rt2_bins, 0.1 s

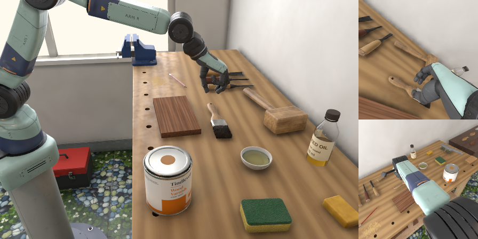R 462 -521 109, -1 0 -100, 68 -73 -1, 21, tips 15 29 124, 24 65 125, 7 65 126, -10 40 66, -22 39 60. Camera -278 -934 510, 68 51 -53, 60 -80 1

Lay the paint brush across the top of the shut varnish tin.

0 132 129 122 128 128 128 197 128 128 128 128 128 128 128 128 128 128 128 128 128 128 128
